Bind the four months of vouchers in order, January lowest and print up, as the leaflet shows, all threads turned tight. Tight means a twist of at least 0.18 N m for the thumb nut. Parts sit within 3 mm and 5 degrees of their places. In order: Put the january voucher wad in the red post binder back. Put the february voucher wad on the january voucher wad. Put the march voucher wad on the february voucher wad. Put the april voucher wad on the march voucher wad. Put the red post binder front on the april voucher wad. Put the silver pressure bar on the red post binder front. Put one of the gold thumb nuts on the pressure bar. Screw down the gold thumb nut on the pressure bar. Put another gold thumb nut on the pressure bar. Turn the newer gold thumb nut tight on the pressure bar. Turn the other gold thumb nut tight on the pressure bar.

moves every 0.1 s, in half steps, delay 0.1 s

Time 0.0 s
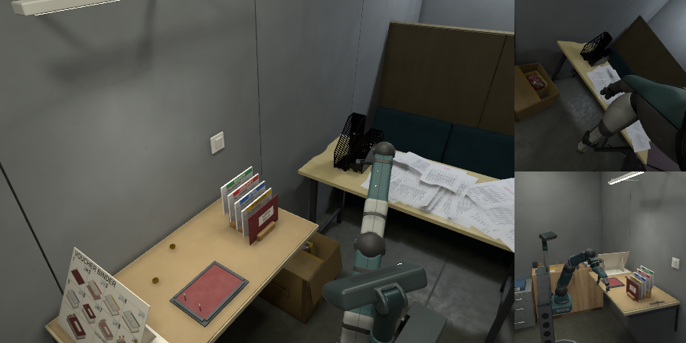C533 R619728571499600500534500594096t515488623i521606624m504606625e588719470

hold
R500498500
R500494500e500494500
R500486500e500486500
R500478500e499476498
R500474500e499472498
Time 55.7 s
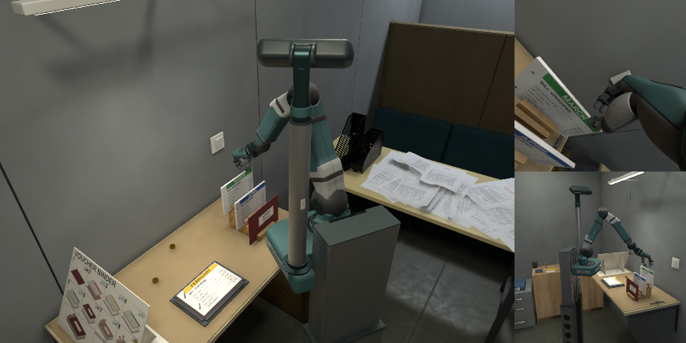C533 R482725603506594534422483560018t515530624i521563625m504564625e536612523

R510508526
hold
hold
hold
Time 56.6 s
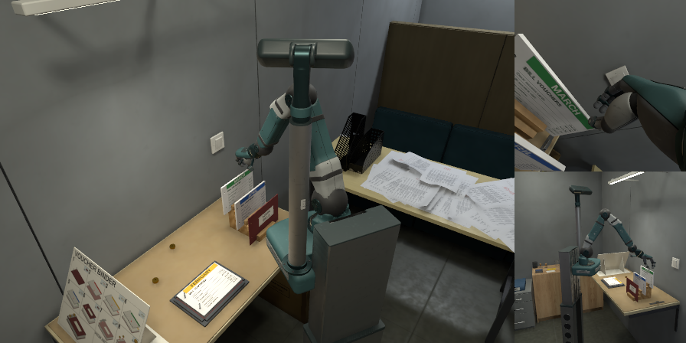C533 R484727607503591541423476559018t515530624i521563625m504564625e534615527

R503538497514502511500
R502536499
R502530499503500503500
R500516500
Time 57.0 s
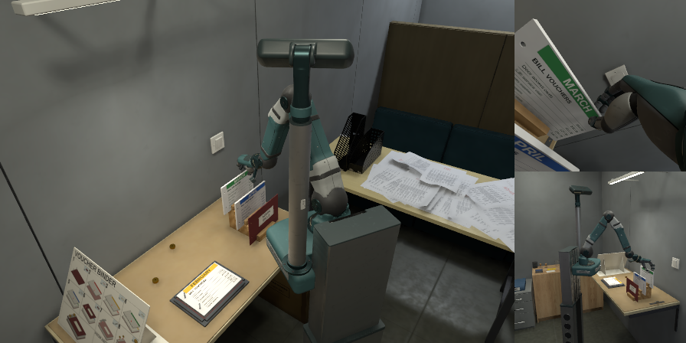C533 R484734606498588548426466558018t515530624i521563625m504564625e531619533

R500506500
R500500500
Rt500504500i500496500m500495500
hold
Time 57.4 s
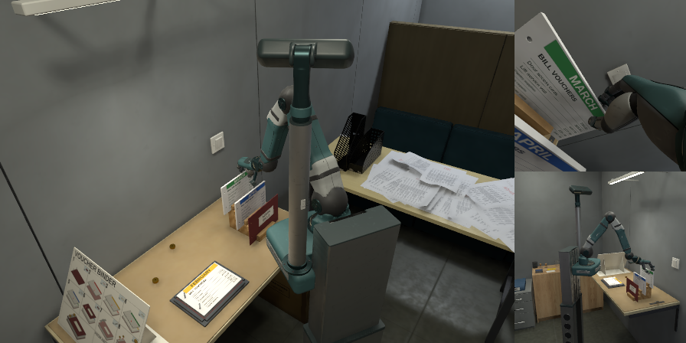C533 R484735606498587549426466558017t515531624i521563625m504562625e530619533

Rt500504500i500495500m500495500
Rt500504500i500495500m500495500
Ri500495500m500495500
Rt500504500i500495500m500497500
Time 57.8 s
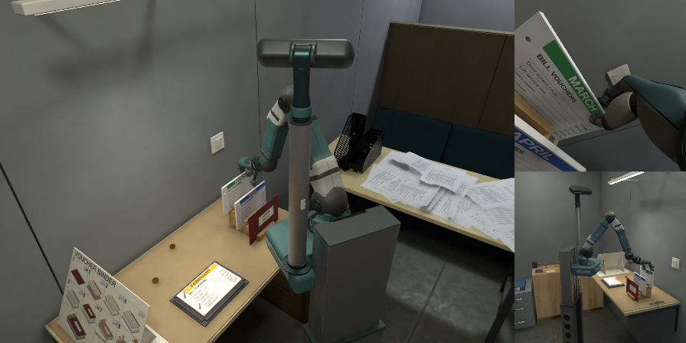C533 R484735606498587549426466558006t515535624i521556625m504557626e530619533

Rt500499500i500495500m500500499
Rt501506498i500496498m500496498
Rt502521492i499488494m501491496
Rt504534483i498480489m501487494
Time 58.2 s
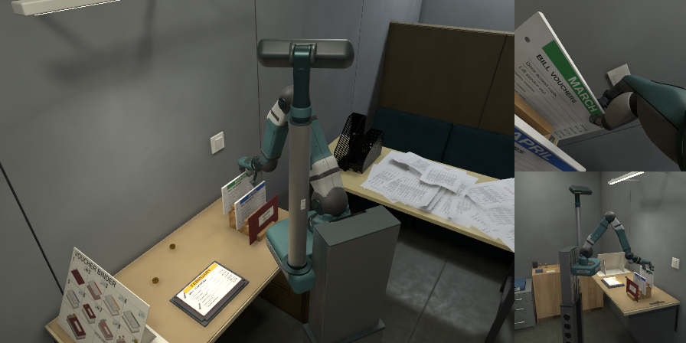C533 R484736606498587549426466558003t515536624i521553625m504555625e530619533

Rt505537480i498478488m501486493
Ri498478488
Rt505535481
Ri498477488
hold
R500496500498500501500
R497484503490500492500
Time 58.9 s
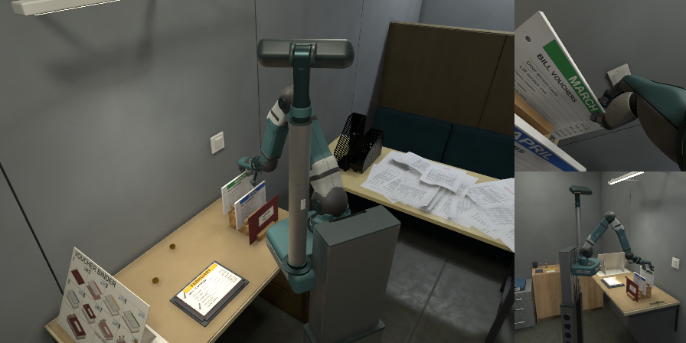C533 R484735606498588548426466558001t515538623i521553625m505555625e530619533

R496468506479498483500
R495454504473498479500
R495444502471498480500
R496424502481498487500
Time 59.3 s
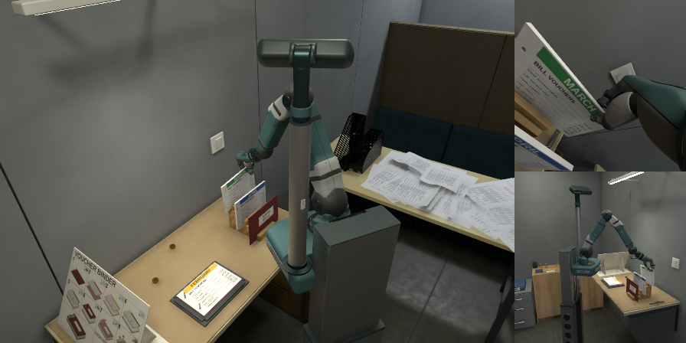C533 R483728607509594532422487561001t515538623i521553625m505554625e535614526

R497408497488500492500
R487400475483498492500
R474406448473496488500
R456436417461492480500
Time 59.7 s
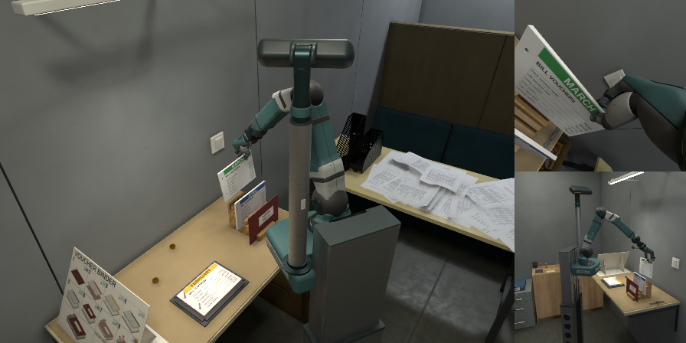C533 R481708602515597520420500560001t515538623i521553625m505554624e540609516

R444468394452490471500
R436500382450488466500
R434526378452488462500
R439554383457488462500t506535481i499477487m499489495
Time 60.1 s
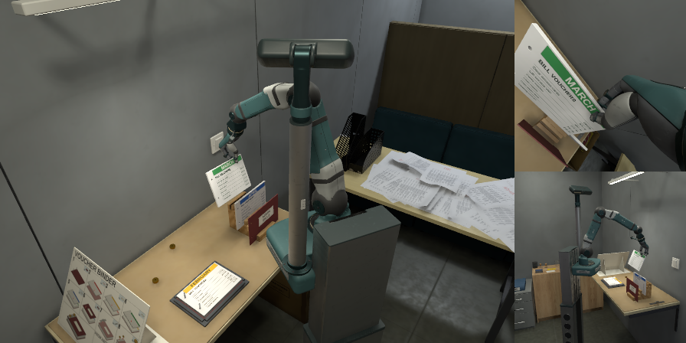C533 R470706578536593489420536547000t516538624i520553625m505553624e533611516

R441574388463488462500
R444588394468490462500
R447596397471490460500i499476487m502493497
R451598399475488459500t502536480m502495497
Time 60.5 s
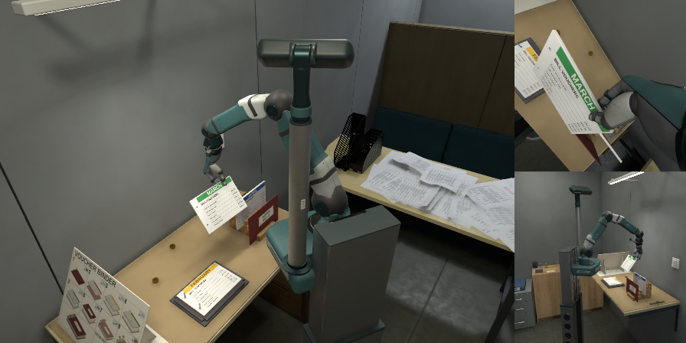C533 R459722556561575473431567529000t519537624i520554625m503550623e513622521

R452598403479486457500
R455600404481486458500
R456600406485486456500
R457598405488486455500
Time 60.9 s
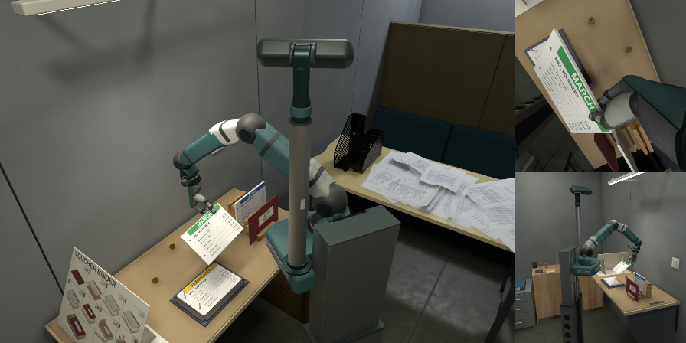C533 R449741534583548471453588512000t519538624i521554625m504550623e490644520

R458596407490486454500
R464590415494488457500t500536480i498475486
R469578426496488462500
R478558446498492472500
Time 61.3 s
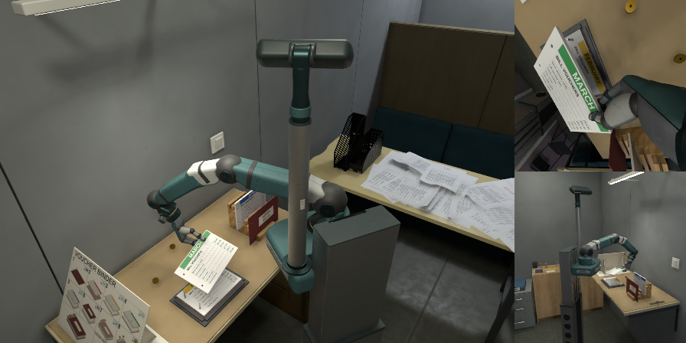C533 R441759515596519478482598504000t518538624i521554625m504551623e474680511

R487540466498494481500
R497520488
R502506499498500496500
R502498505t499536481m500495498
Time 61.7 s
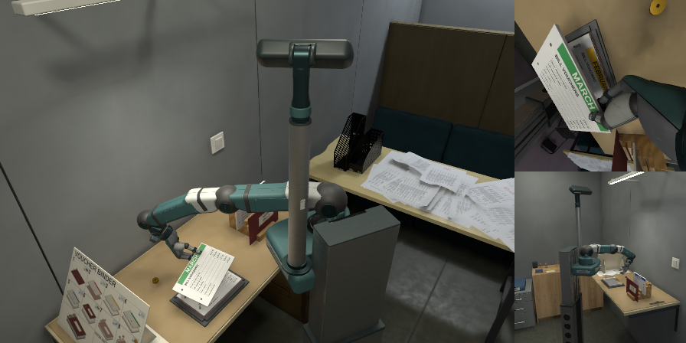C533 R439764510598510480490599503000t518538624i521554625m504551624e473697508

hold
hold
hold
hold
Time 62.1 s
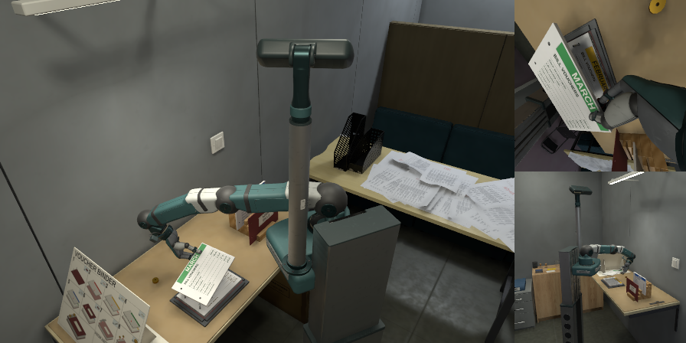C533 R439764511597510480490599503000t518538624i521554625m504551624e474698508

R502500505
Rt498535480
hold
R501498502
hold
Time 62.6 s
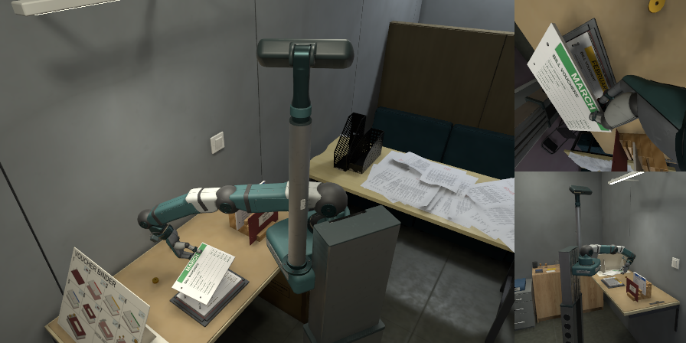C533 R439764511597510480490599503000t517538624i521554625m504552624e474698508

R503502501502502499500
R505508502505508498500
R506512504509512496500
R504518505509512496500
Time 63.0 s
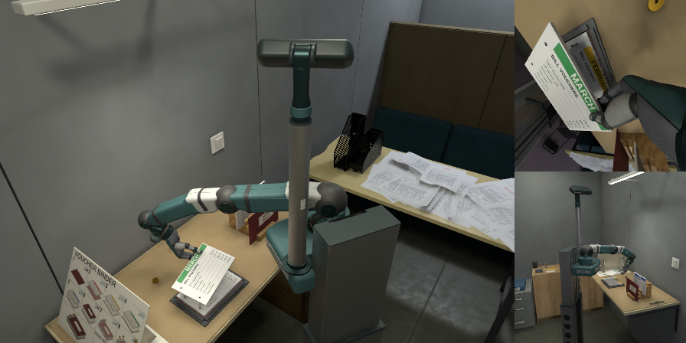C533 R439765511597510477492599506000t517538624i521554625m504552624e474699508

R506518504507510497500
R509518505506510495500
R510512507506510495500
R510514508504508494500
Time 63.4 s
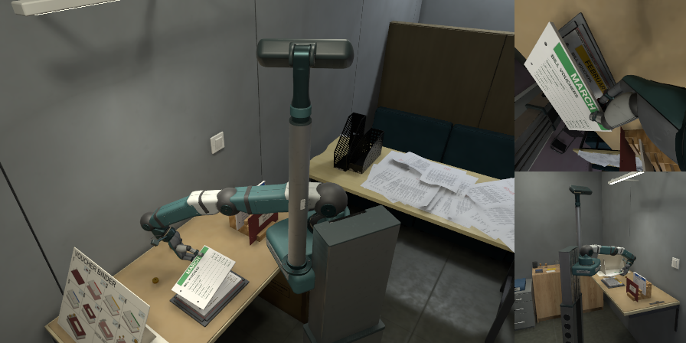C533 R440769511595508470496599513000t517538624i521554625m504552625e474702509

R510514508502506495500
R512518508501504497500t498535481
R514520507
R514520507498502501500
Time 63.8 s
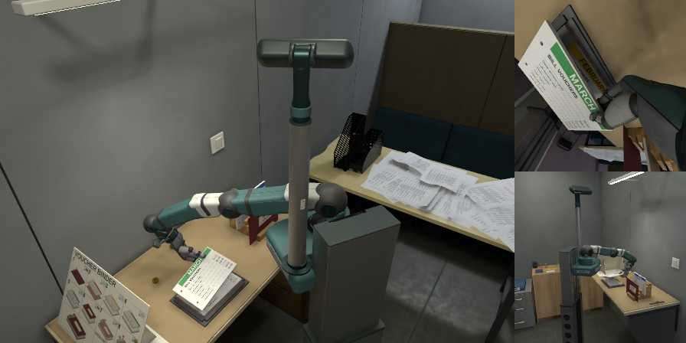C533 R442772512594506467499599516000t516538624i521554625m504553625e475704510

R510520507499500503500
R502522505498500505500
R495518504
R493510503m501491495
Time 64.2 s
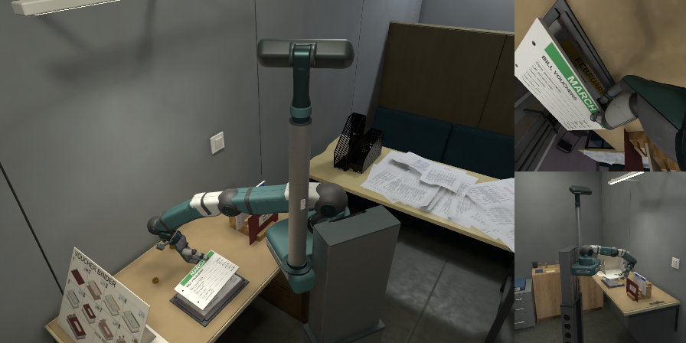C533 R444777513594508467497599515000t515538623i522554625m504554625e476706511

R497502503
R504500505
R511500504
R513500499
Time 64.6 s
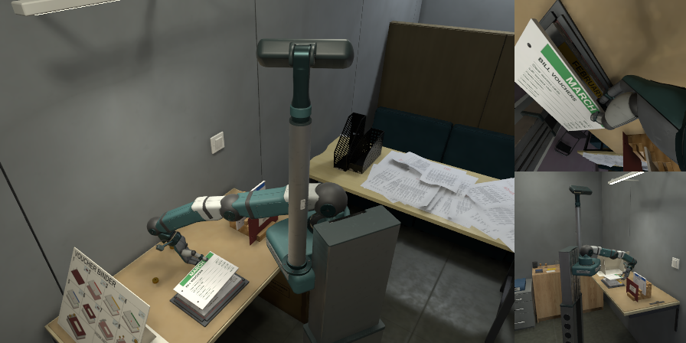C533 R443778514594508466497599515001t515538623i522554625m504554625e476707511

R509500496
R502498495500500500500
R497498497
R495500502500502500500
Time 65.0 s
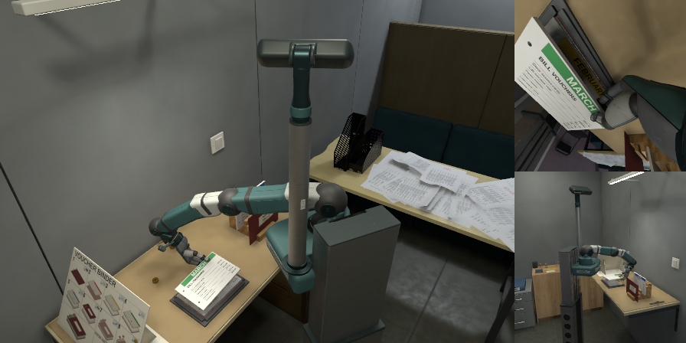C533 R445778513594508467497599515001t515538623i522554625m504554625e475704511

R500500504502502499500
R509500505502504499500
R511498504504506498500
R510498502504506498500
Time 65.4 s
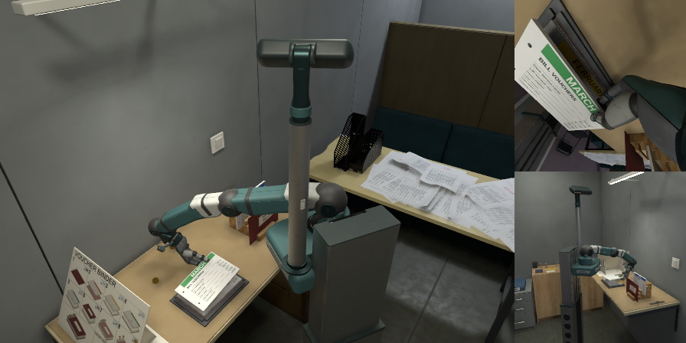C533 R445778513593508465498598517001t515538623i522554625m504554625e475702512

R505498502504504500500
R500498504504504500500
R497498503
R499500503500502500500
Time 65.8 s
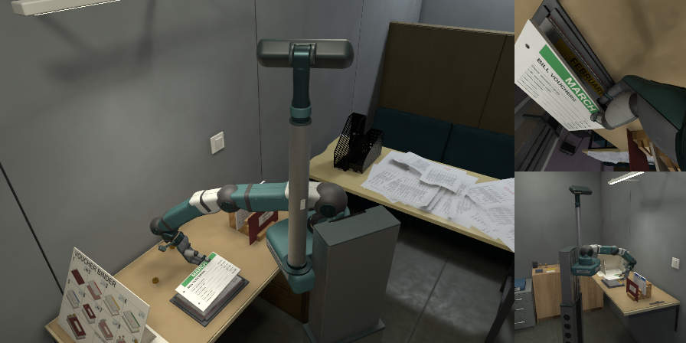C533 R445778513592509462499598521001t515538623i522553625m505555625e475700512

hold
hold
hold
R499502503
R499508503499502498500
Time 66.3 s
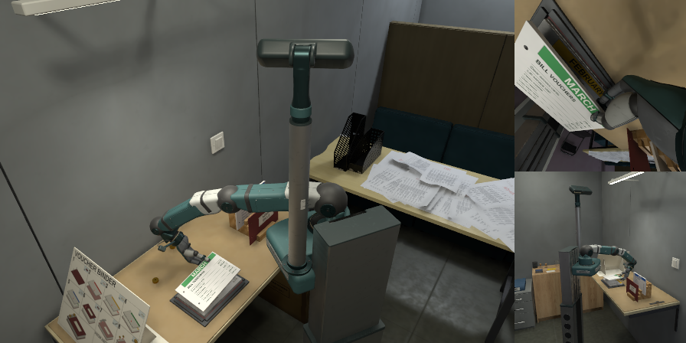C533 R445778513592509462499598521001t515538623i522553625m505555625e475701512

R501508502501502497500t502534481m500490495
R504508500
R503504501
R503504503499502498500
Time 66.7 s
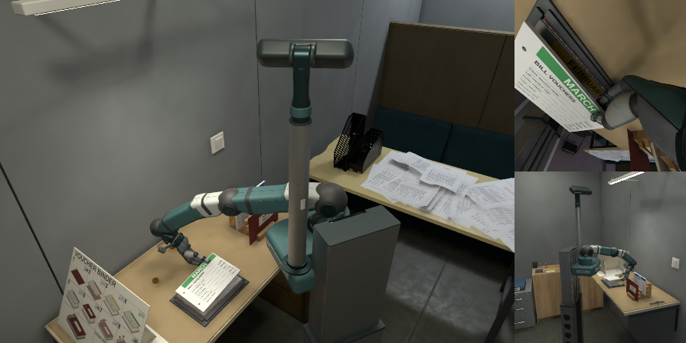C533 R445780513592508461500598522001t514538623i522553625m504555625e475704512

R500504504
R499504503
hold
hold
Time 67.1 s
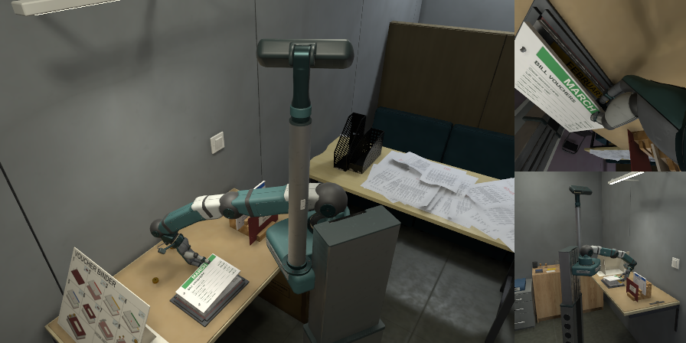C533 R445780513592508461501598522001t514538623i522553625m504555625e476707512

hold
R509500509500502500500t501528486i498480490m501492497
R515500515500504500500t499522491i498484493m501495499
R520498520500506500500t498514494i499489495m501497499
R523498522498506501500t497510497i500492497m500498500
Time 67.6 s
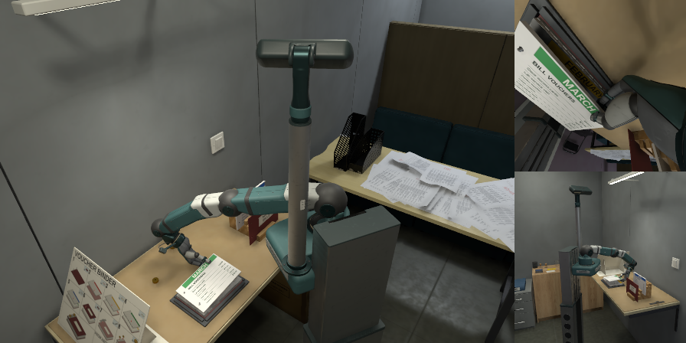C533 R447781514591508459501598522002t514538624i520553625m504556626e475702513

R521498523500506504500t497508497i500495498m500498499
R520498520501506508500t499506498i500497499m500498499
R519496513505504515500t501502499i500498499m500500499
R517496510506504524500t501499500i500499499m500501500
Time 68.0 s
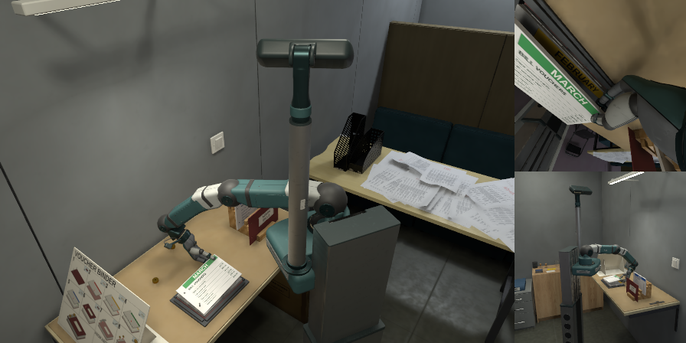C533 R451781518589512456499597523003t513537624i522554625m504556626e475691517

R517496510509504529500t501497500i499502499m500503500
R518498512510504533500t500495500i499504500m500505500
R518502512513504538500t501494500i500507500m500507499
R520504511514504542500t501496501i500507501
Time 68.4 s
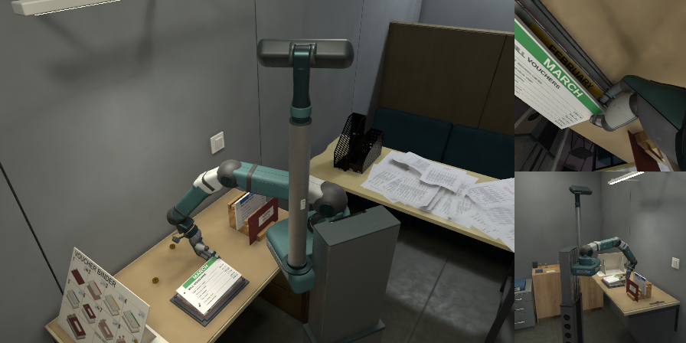C533 R454781521583533455479593529011t514533624i521558625m504560626e478670519

R520502511514502546500i500506501m500502500
R520498511513498549500
R522490510515488553500i500501500
R521484508516480556500
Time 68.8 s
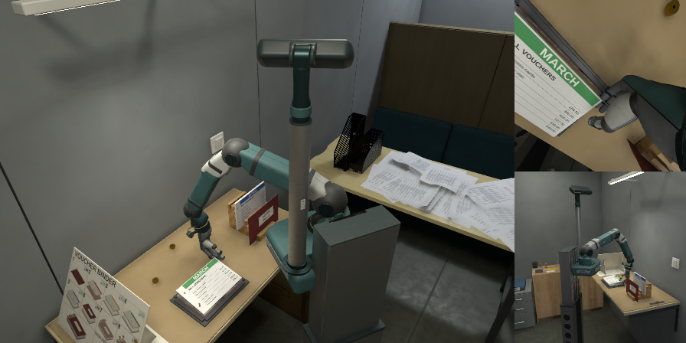C533 R458783523567562460450578538020t515530625i521566626m504563626e486651519

R521482508519476557500
R523482507522478554500i500498500
R519486507520482544500
R513490505514486531500i500498500
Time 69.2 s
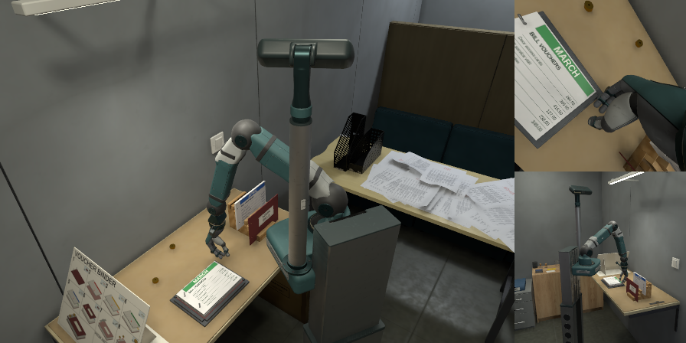C533 R461780525542589480419546537019t515530625i521565626m504563626e494637517

R505496502507492516500
hold
hold
R500500500500500500500
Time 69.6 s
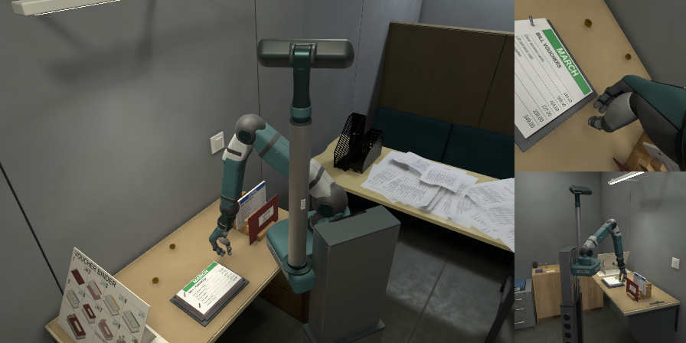C533 R462779526533593487413536535019t515530625i521564626m504563626e495636517

hold
R502488504m500501500
R503464507501502502500
R511436519502502505500
R522416539506504508500
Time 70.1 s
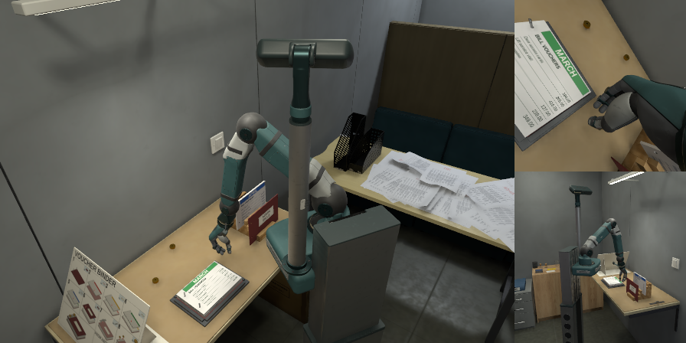C533 R462774527532594487413534536019t515530625i521564626m504564626e500630516

R531402554509506509500
R534396561509508511500
R537396567512508512500
R540400574515508513500
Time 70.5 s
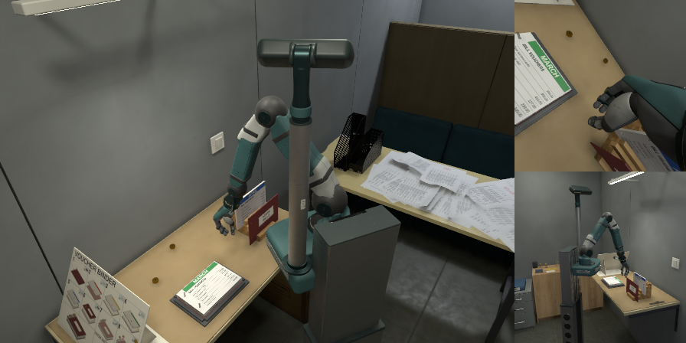C533 R468754538524597492413525542019t515530625i521564626m504564626e519615514

R545410585516510512500
R551424595521512513500
R556446604525512513500
R560468614529512511500
